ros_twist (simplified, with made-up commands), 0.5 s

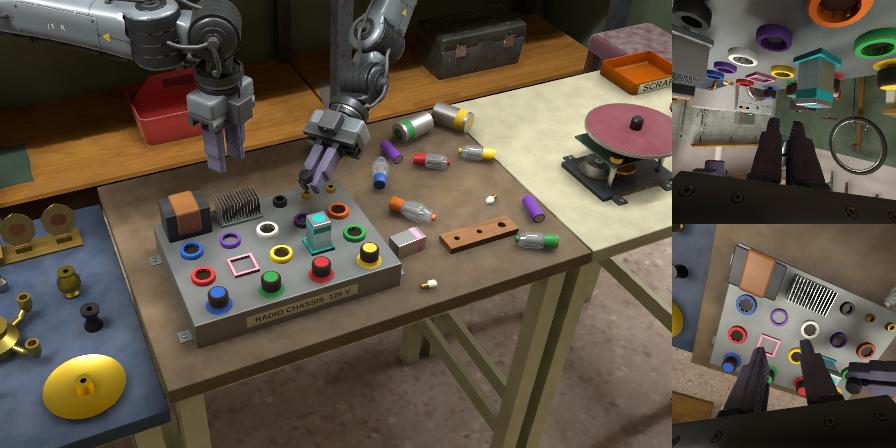R 197 -11 217, 0 0 -100, -52 85 0, 34. L 222 120 147, 54 -72 -44, 82 57 7, 11. Base. Camera 1128 -274 880, -69 34 -64, 42 91 2

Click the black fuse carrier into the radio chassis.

right_twist: {linear: {x: 0.065, y: 0.118, z: -0.028}, angular: {x: 0.00, y: 0.00, z: 0.19}}
right_gripper: {position: 0.034}
left_twist: {linear: {x: 0.050, y: -0.083, z: 0.035}, angular: {x: -0.75, y: -0.41, z: 0.03}}
left_gripper: {position: 0.000}
cmd_vel: {linear: {x: 0.000, y: 0.000}, angular: {z: 0.000}}
